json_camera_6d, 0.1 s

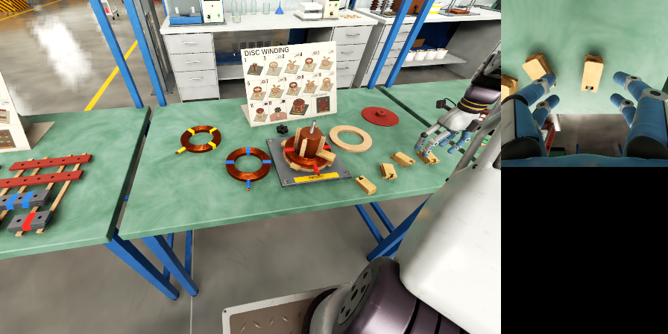R 630 -65 701, -1 70 72, 98 -12 13, 82, tips 18 -49 147, 18 49 147, -18 49 147, -18 -49 147. Base. Camera 1374, 0 -69 -72
{"arm": {"position": [0.630, -0.065, 0.701], "rotation": [-0.180, -0.706, 0.685, 0.984, -0.123, 0.131], "gripper": 0.082, "thumb": [0.018, -0.049, 0.147], "index": [0.018, 0.049, 0.147], "middle": [-0.018, 0.049, 0.147], "ring": [-0.018, -0.049, 0.147]}, "base": [0.000, 0.000, 0.000]}

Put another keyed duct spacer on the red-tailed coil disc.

{"arm": {"position": [0.643, -0.060, 0.708], "rotation": [-0.059, -0.716, 0.696, 0.998, -0.042, 0.041], "gripper": 0.082, "thumb": [0.018, -0.049, 0.147], "index": [0.018, 0.049, 0.147], "middle": [-0.018, 0.049, 0.147], "ring": [-0.018, -0.049, 0.147]}, "base": [0.000, 0.000, 0.000]}
